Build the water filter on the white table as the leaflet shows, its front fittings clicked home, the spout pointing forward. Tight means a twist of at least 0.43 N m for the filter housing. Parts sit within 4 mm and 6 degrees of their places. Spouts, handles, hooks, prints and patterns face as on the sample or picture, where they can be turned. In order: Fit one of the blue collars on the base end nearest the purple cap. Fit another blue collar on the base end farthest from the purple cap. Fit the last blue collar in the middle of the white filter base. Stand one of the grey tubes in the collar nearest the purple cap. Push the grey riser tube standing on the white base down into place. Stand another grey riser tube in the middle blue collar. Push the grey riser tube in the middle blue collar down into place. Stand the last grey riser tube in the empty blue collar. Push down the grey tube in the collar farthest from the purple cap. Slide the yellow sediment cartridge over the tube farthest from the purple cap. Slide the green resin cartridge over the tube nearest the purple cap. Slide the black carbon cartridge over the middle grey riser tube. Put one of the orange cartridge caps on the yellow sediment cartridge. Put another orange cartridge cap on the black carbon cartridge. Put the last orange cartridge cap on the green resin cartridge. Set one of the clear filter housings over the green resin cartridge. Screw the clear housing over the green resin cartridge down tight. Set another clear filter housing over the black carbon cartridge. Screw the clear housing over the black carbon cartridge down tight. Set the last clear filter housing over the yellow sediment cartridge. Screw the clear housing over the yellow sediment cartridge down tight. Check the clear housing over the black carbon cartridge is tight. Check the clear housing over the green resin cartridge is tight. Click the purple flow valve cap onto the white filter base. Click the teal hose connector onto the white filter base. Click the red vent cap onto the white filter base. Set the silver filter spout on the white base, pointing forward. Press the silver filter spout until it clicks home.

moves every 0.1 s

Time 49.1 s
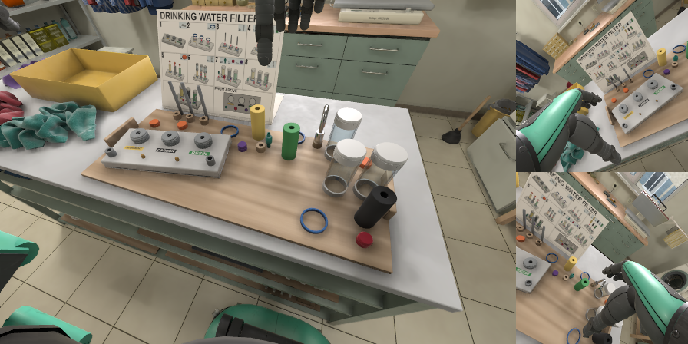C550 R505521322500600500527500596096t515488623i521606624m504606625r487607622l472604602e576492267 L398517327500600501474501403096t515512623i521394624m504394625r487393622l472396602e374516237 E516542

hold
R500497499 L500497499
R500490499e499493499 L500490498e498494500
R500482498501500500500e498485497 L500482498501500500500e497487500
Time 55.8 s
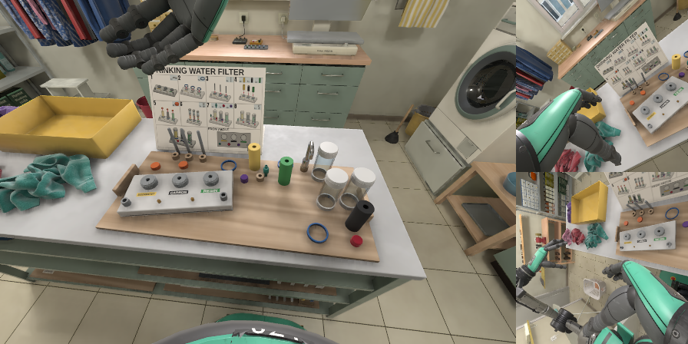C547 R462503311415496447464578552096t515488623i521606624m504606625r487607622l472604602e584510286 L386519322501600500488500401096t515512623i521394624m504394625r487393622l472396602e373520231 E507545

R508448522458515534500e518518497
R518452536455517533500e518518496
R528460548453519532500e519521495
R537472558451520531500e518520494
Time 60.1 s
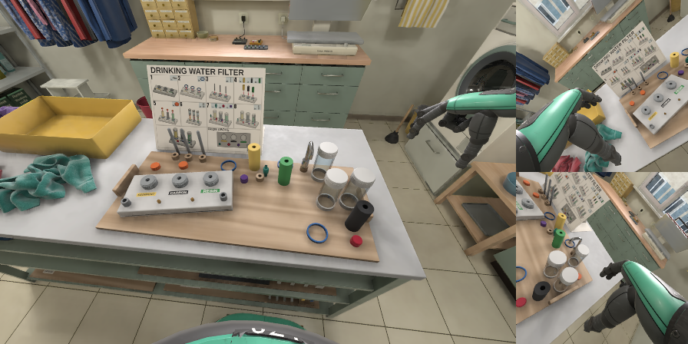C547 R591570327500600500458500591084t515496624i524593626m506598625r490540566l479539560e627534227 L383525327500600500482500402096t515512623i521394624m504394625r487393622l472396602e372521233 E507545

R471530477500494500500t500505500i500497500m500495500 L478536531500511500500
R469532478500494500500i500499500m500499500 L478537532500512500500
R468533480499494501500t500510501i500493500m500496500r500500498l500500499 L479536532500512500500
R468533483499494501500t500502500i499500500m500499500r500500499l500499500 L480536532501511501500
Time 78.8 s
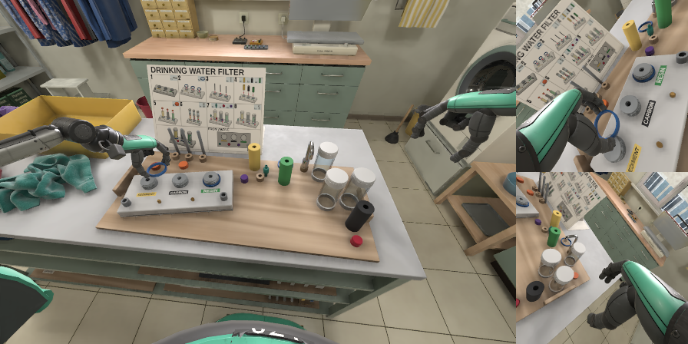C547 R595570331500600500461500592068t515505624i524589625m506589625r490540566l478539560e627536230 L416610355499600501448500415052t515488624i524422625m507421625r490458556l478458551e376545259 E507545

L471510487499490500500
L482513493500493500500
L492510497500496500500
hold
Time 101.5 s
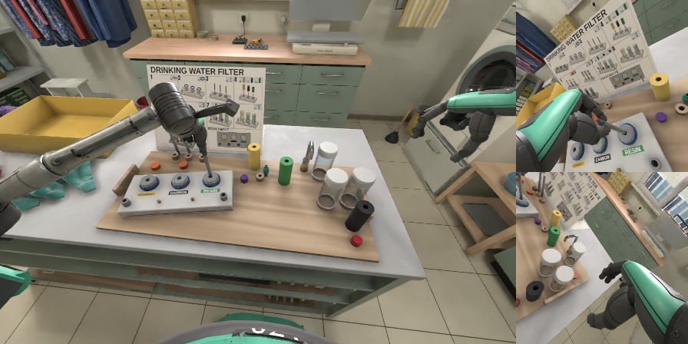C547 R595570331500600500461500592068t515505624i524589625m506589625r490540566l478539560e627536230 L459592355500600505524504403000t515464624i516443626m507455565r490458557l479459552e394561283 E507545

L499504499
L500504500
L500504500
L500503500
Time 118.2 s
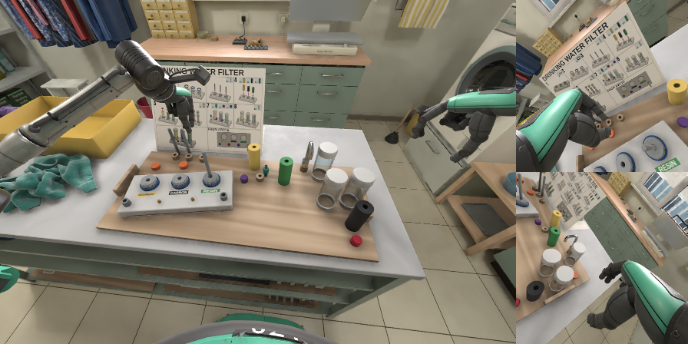C547 R595570331500600500461500592068t515505624i524589625m506589625r490540566l478539560e627536230 L447582372500600499501499400009t515470625i516437625m507456571r490459562l478460556e393556286 E507545

L469513542501514500500m500500502r500500502l500500502
L470515540501514500500t500501500r500500502
L474518536501512500500
L478520530501511500500m499500501l501500501
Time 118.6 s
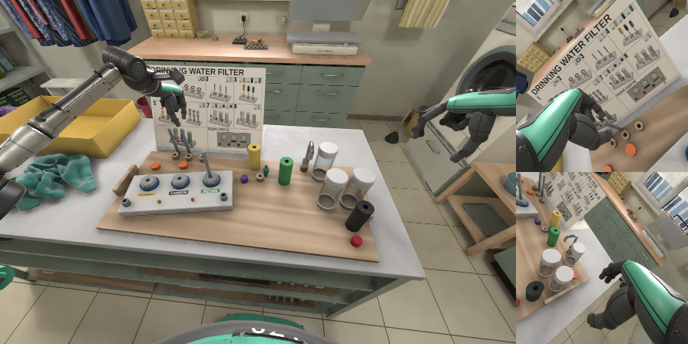C547 R595570331500600500461500592068t515505624i524589625m506589625r490540566l478539560e627536230 L434588389500600499482499402015t515474625i515433626m507456573r490459565l478460558e397556289 E507545

L485520521501509500500r500501501
L492519512501506500500l501501501
L497512505500503500500r500501501
L499504501500501500500
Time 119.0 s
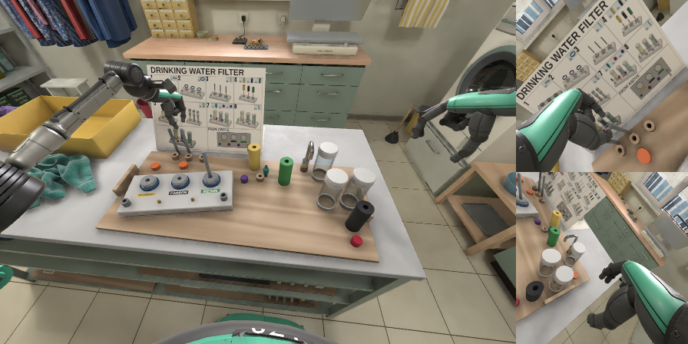C547 R595570331500600500461500592068t515505624i524589625m506589625r490540566l478539560e627536230 L430596395500600499472499404015t515474625i516433626m506456574r490460566l479461559e401557291 E507545

hold
L500500499
L500501500
L500507500e498499499
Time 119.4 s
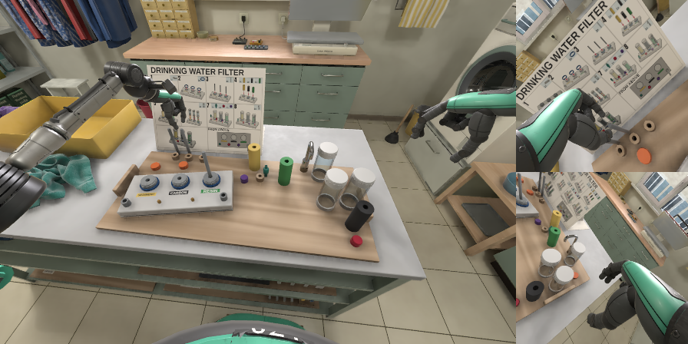C547 R595570331500600500461500592068t515505624i524589625m506589625r490540566l478539560e627536230 L430596395500600499472499404015t515474625i516433626m506456574r490460566l479461559e401558292 E507545

L500513500
L500515500
L500515500
L500515499
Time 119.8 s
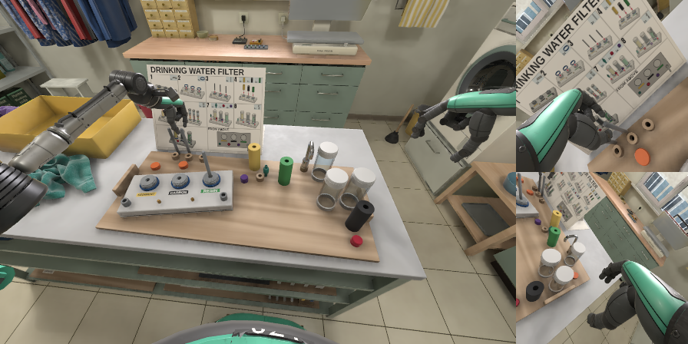C547 R595570331500600500461500592068t515505624i524589625m506589625r490540566l478539560e627536230 L430602395500600499472499404015t515474625i516433626m506456574r490460566l479461559e401558291 E507545

L501513500
L501508500
hold
hold
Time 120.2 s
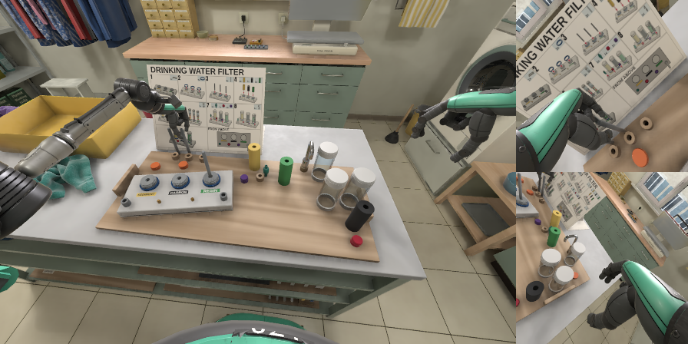C547 R595570331500600500461500592068t515505624i524589625m506589625r490540566l478539560e627536230 L430605395500600499472499404015t515474625i516433626m506456574r490460566l479461559e402560291 E507545

Lt500496500i500503500
Lt500494500i500505500
Lt500494500i500505500
Lt500495500i500506500
Lt500495500i500506500
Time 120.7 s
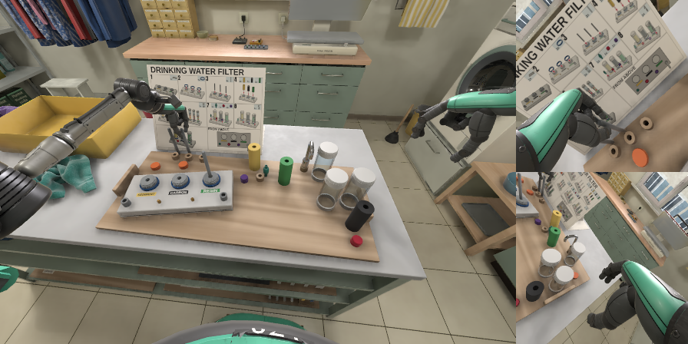C547 R595570331500600500461500592068t515505624i524589625m506589625r490540566l478539560e627536230 L430605395500600499472499404006t515468625i516438626m506456574r490460566l479461559e402560291 E507545

Lt500495500i500506500
Lt500495500i501506500
Lt500499499i501503499
Lt500494498i501506498m500500499r500500499
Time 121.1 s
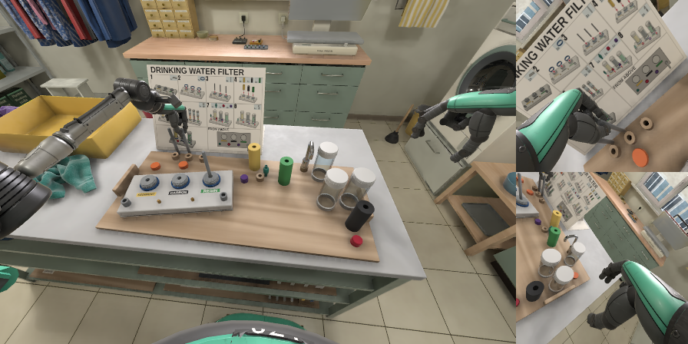C547 R595570331500600500461500592068t515505624i524589625m506589625r490540566l478539560e627536230 L430605395500600499472499404000t515465625i516443626m506456574r490460566l479461559e402560291 E507545

Lt501489496i502510496m501500497r500500497l500500498
L499498500t502486495i502513495
L500491500m500500497r500500497l501500497
L500482500m500500497r500500497
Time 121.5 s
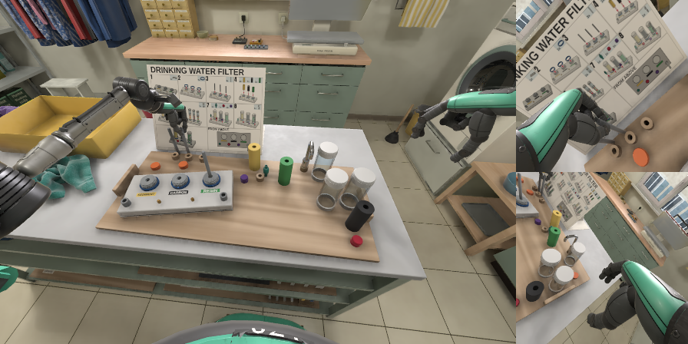C547 R595570331500600500461500592068t515505624i524589625m506589625r490540566l478539560e627536230 L430604395500600499472499404000t515463624i517444625m507456571r490460563l479461557e401559291 E507545

L500479499t501492498i501509497m500500497r500500497l501499498
L500480499t501494499i500506498m500500497r500500497l500500498
L500488500m500500497r500500497l500500498
Lm500500497r500499498l500500498
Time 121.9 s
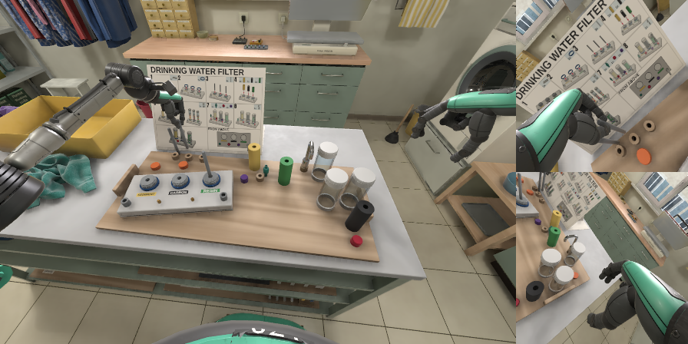C547 R595570331500600500461500592068t515505624i524589625m506589625r490540566l478539560e627536230 L430596395500600500472500404000t515464625i516444625m506456567r490460560l479460554e401557291 E507545

hold
hold
L501491492501506500500r499499499l500499499
L501484484501512500500
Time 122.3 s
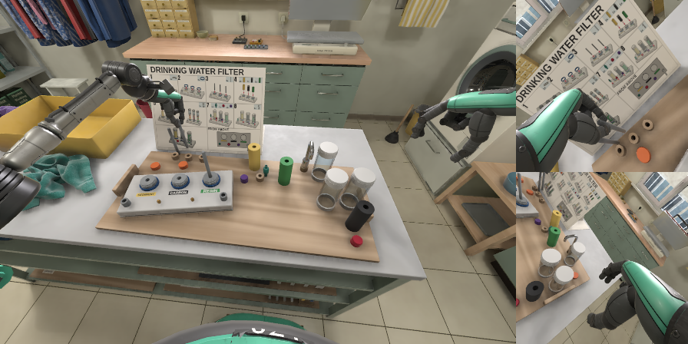C547 R595570331500600500461500592068t515505624i524589625m506589625r490540566l478539560e627536229 L430594393500600500466500406000t515464625i516444625m506456565r490459558l479460553e400557290 E507545

L501483475500516500500t502492497r500499499
L503486469499518500500t502491497i501508497m500499499r500499499
L503488465500519500500t502489497i502510497m500499498l500499499
L504491464500520500500t502488496i502511496r500499499
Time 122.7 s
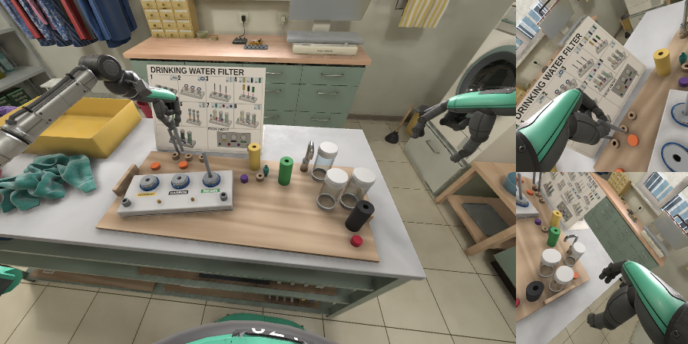C547 R595570331500600500461500592068t515505624i524589625m506589625r490540566l478539560e627536230 L431588380500600501442501418000t515463624i516444626m507455564r490458557l478459552e392555284 E507545

L504492464499520500500t502487496i502513496r500499499
L504493464499519499500t502486495i502514495m500500499r500499499l500500499
L503495464499519499500
L503497464499520499500e486491482
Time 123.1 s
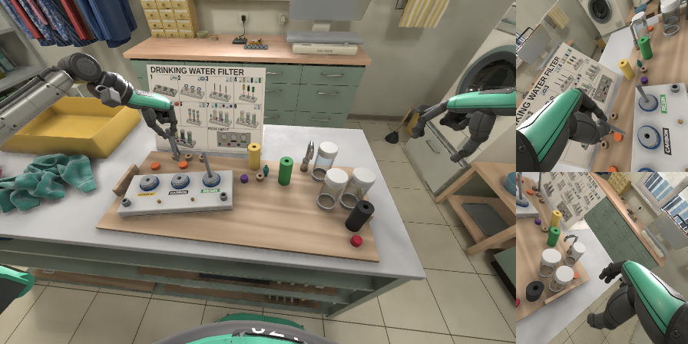C547 R595570331500600500461500592068t515505624i524589625m506589625r490540566l478539560e627536230 L433586364500600501422501438000t515463624i516444626m507455563r490457556l478458551e385553275 E507545

L503502466499519499500
L503507470499517500500
L502511480499513500500
L501512490499509500500t502489496i502512495r500500499
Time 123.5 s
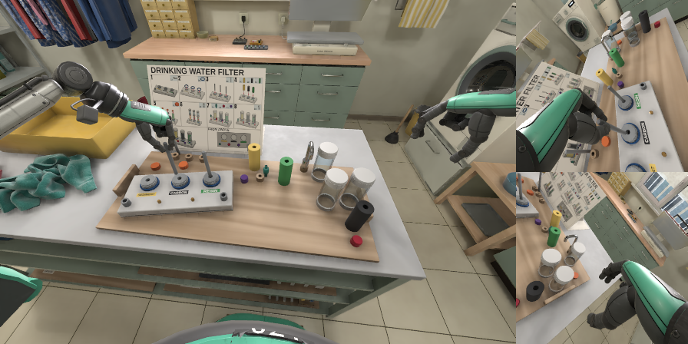C547 R595570331500600500461500592068t515505624i524589625m506589625r490540566l478539560e627536230 L434589354500600500410500457000t515463624i516444626m507455563r490457556l478458551e381551269 E507545

L500508496499505499500t502490497i502511496
Lt501494498i501506498
L500500500500500500500m500500501r500500501l501500501
hold
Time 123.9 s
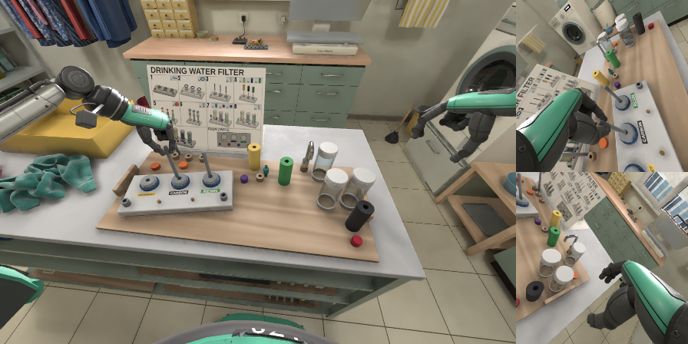C547 R595570331500600500461500592068t515505624i524589625m506589625r490540566l478539560e627536230 L434590353501600500408501460000t515464624i516444626m507455563r490457556l478458551e381552269 E507545

Lr500500502
L501502501
L501504502
L501505501
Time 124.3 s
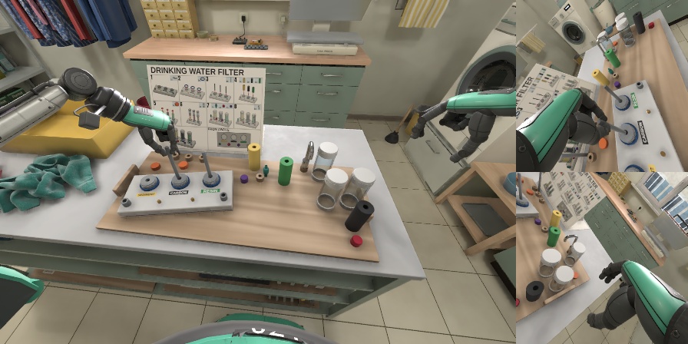C547 R595570331500600500461500592068t515505624i524589625m506589625r490540566l478539560e627536230 L435591354501600500408501460000t515464624i516444626m507455564r490457558l478458552e381552270 E507545

L500505500
L500505500m500501501r500501500l500501501
L500504500
hold
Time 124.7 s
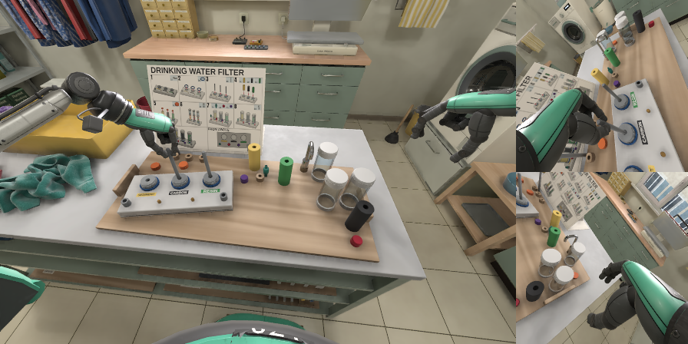C547 R595570331500600500461500592068t515505624i524589625m506589625r490540566l478539560e627536230 L435593354501600500409501460000t515464624i516444626m507456565r490458558l478459553e381553270 E507545

Lt502493498
Lt502491497i501508497r500499499l500499499
Lt502490497i501510496m500499499
Lt502488496i502512495
L498500498t502487496i502513495m500499498r499500499
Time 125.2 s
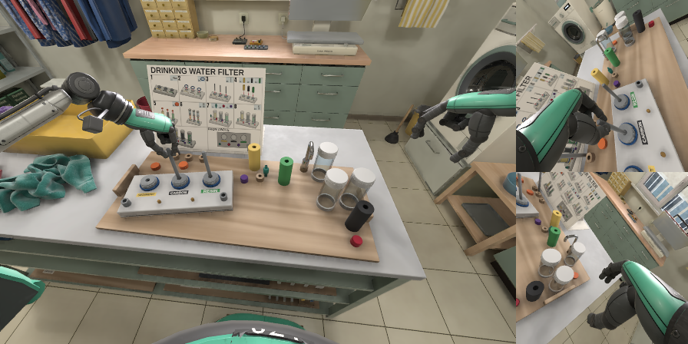C547 R595570331500600500461500592068t515505624i524589625m506589625r490540566l478539560e627536230 L435593354501600500408501460000t516463624i516444625m507455564r490457557l478458552e381553270 E507545

L497499497t502489497i502510497m500500499r500500499
Lt500497499i500503499m500501500
Lt500501500i500499500r501500500
Lt500502500i500499500m500500501r500500501
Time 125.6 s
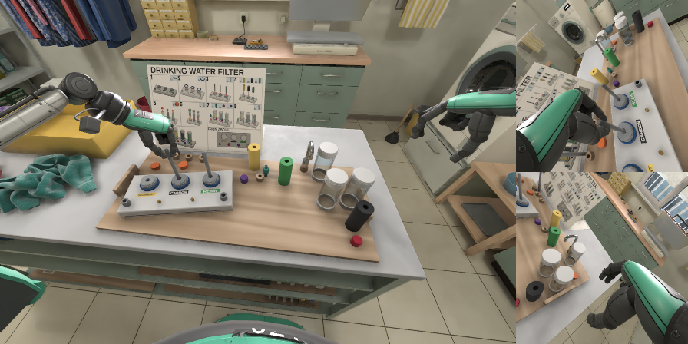C547 R595570331500600500461500592068t515505624i524589625m506589625r490540566l478539560e627536230 L434593353501600500408501460000t515464624i516443626m507456564r490457556l478458552e381552269 E507545

Lt500502500i500498500
Lt500502500i499498500
Lt500505500i499494500m500500502r500501501l500501501
Lm500501505r500500503l500500503
Lm500500504r500502506l501502505
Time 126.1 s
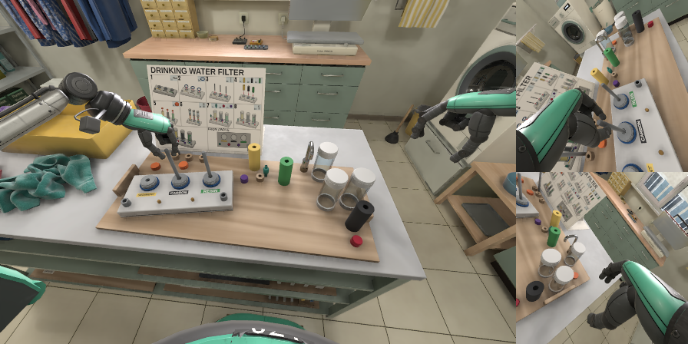C547 R595570331500600500461500592068t515505624i524589625m506589625r490540566l478539560e627536230 L434593353501600500408501460008t515469624i515438626m507456566r490458558l478459553e381552269 E507545

Lm499501507l501501503
L500498499r499500503l500500502
L500492500m500501504r500500502l500500502
L500485501m500500502r500500502
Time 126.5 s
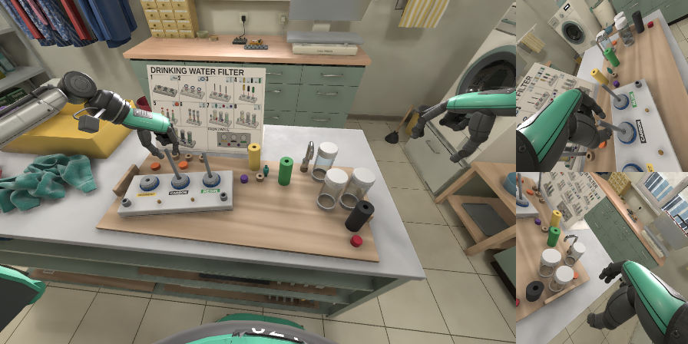C547 R595570331500600500461500592068t515505624i524589625m506589625r490540566l478539560e627536230 L434592353501600500408501460009t515470624i515436626m506457573r490459563l478460557e381552269 E507545

L500481502500500501500r500501503
L500482502l500500501
L500489501
Ll501500501
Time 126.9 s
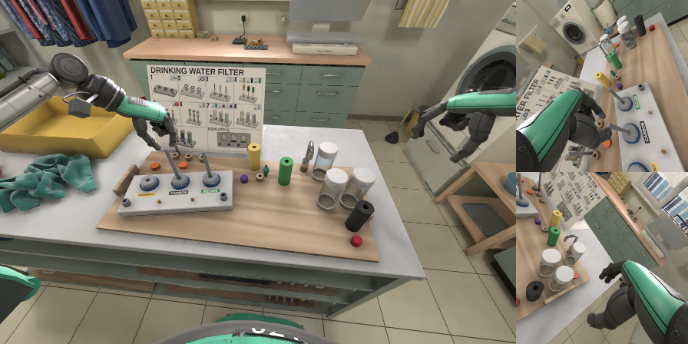C547 R595570331500600500461500592068t515505624i524589625m506589625r490540566l478539560e627536230 L434585354500600500408500460009t515470624i515436626m506457574r490460566l478460558e381551270 E507545

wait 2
L500499500l500501501
Lt499497500i500504500
Lt500495500i501506500
Li501506500
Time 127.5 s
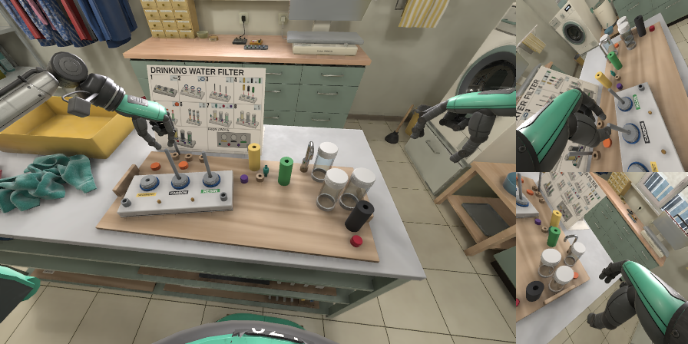C547 R595570331500600500461500592068t515505624i524589625m506589625r490540566l478539560e627536230 L434585354500600500408500460004t515467624i516440626m506457574r490460566l478461560e381551270 E507545

Lt500495500i501506500
Lt500496500i500506500
Lt500496500i501506500
Lt500496500i501506499
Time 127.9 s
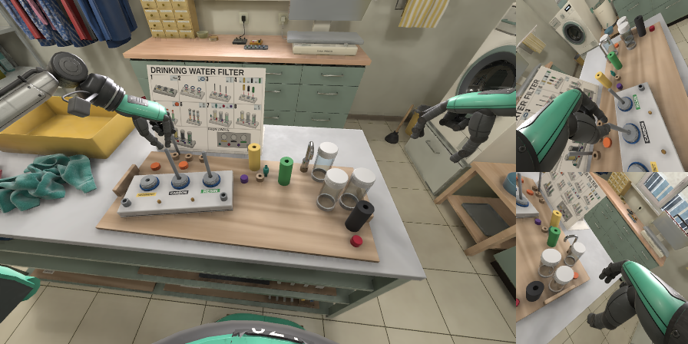C547 R595570331500600500461500592068t515505624i524589625m506589625r490540566l478539560e627536230 L434585354500600500408500460000t515462624i517446626m506457574r490460566l478461560e381551270 E507545

Lt500496500
L500500500t500495500
L500504500t500498499i500503499
L500507500t500495498i500506498m500500498r500500498l501499498
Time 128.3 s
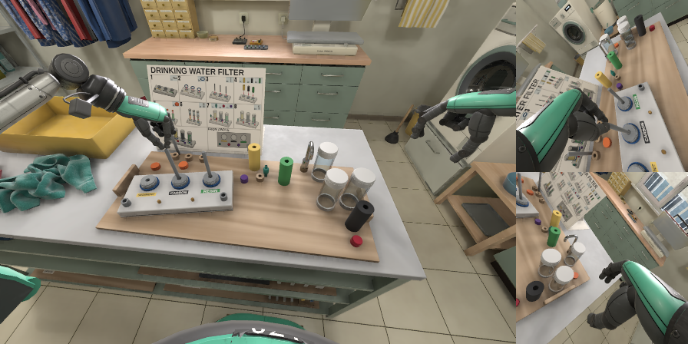C547 R595570331500600500461500592068t515505624i524589625m506589625r490540566l478539560e627536230 L434586354500600500408500460000t515460625i517448626m506457574r490460566l478461560e381551270 E507545

L500508500m500500497r500500497l501500497
L500509499m500500497r500500497l501500497
L499510499t501494498i501507498m500500497r500500497l500500498
L499512499t501493498i501508498m500500497r500500497l500500498
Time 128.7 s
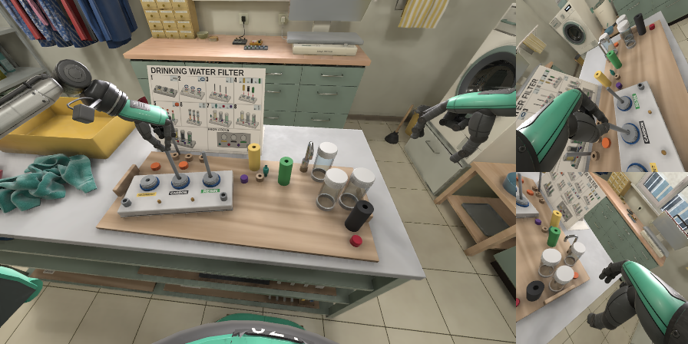C547 R595570331500600500461500592068t515505624i524589625m506589625r490540566l478539560e627536230 L434588354500600501409501460000t515460624i517449625m506457570r490460563l479461556e381552270 E507545

Lm500500497r500500497l500500498
L498512500m500500497r500500497l501499498
Li501504499r500499498l500499498
Lt501493499l500499500
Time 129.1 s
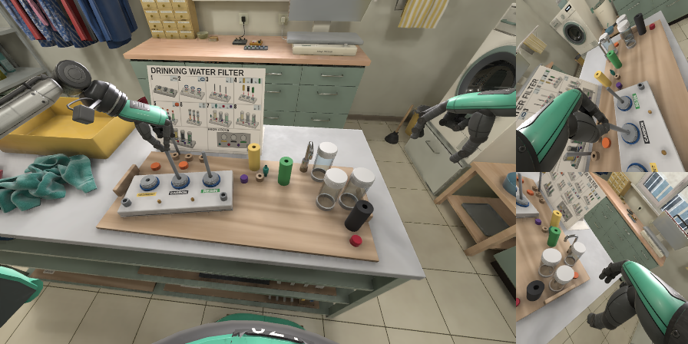C547 R595570331500600500461500592068t515505624i524589625m506589625r490540566l478539560e627536230 L434588354500600501409501460000t514461624i517450625m506457567r490460560l479460554e381552270 E507545

L499513500m500500501r500499501
L499516500t501491498i501507498m500499500r500499500
L498519500m500499499r500499499l500500499
L498521500
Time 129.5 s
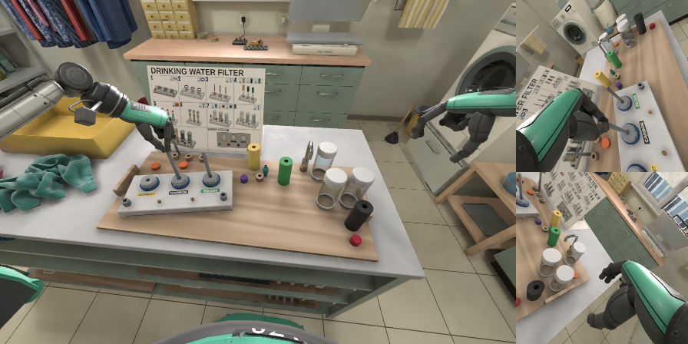C547 R595570331500600500461500592068t515505624i524589625m506589625r490540566l478539560e627536231 L434589354500600502409501460000t514459625i517450625m506456566r490458559l478460554e381552270 E507545

L498522499t501496499i500503499m500500501l501500500
L498523499t501497499i500502499m500501503r500501502l501501502
L498522500m500501505r500501504l501501504
L498519500t502491497i502510496m500500502r500501502l500500502
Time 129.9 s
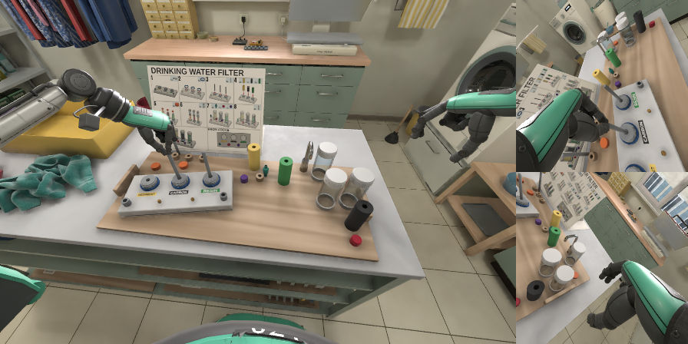C547 R595570331500600500461500592068t515505624i524589625m506589625r490540566l478539560e627536231 L434591354501600502409501459000t514461625i517450625m506457570r490459562l479461556e381552270 E507545

Lt502490497m500500498r500499499l500499499
hold
Lm500500497r500500497l500500498
Lm500500497r499500497l500499498
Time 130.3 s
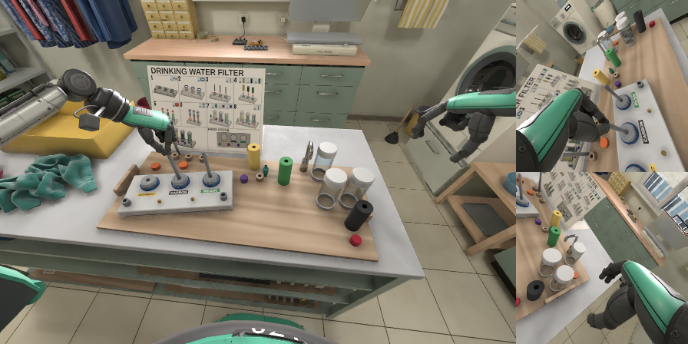C547 R595570331500600500461500592068t515505624i524589625m506589625r490540566l478539560e627536231 L434591354500600502409501459000t514461625i518452625m506456567r490459560l479460554e381552270 E507545

L498519499
L498520499
hold
L497520500
hold
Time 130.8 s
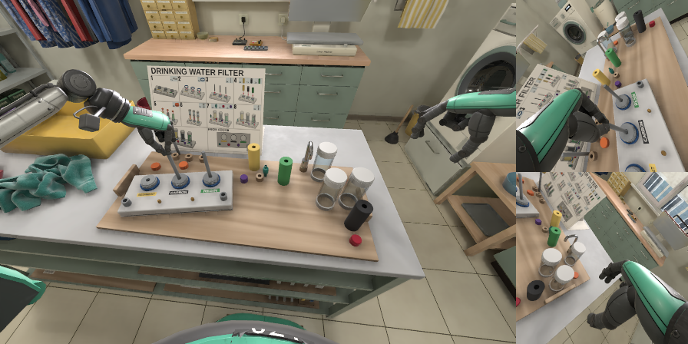C547 R595570331500600500461500592068t515505624i524589625m506589625r490540566l478539560e627536231 L434591355501600502409501459000t514461625i518452624m506456565r490459558l478459553e380552270 E507545

hold
L499505500
L499491502498500501500i501507497m500499500r500499499l500500499
L496482515499494500500t502495498i500501499m500500502r500500501l501501501
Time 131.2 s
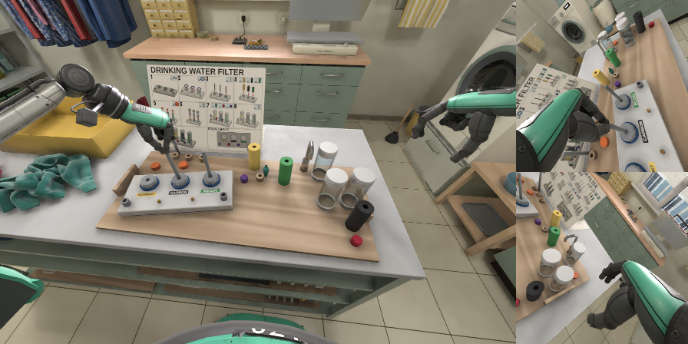C547 R595570331500600500461500592068t515505624i524589625m506589625r490540566l478539560e627536230 L434588354500600500409500458000t514462625i518453624m506456565r490458557l478459552e381552270 E507545

L490478528500487500500t501504499i498489501m500500506r500500504l501502503
L487484537500483500500t501511499i497480502m500501508r501503506l501503505
L485491542500482500500i497479502m500500506r500501506l500501505e515500523
L484496546500482500500i499488500m500500502r500500505
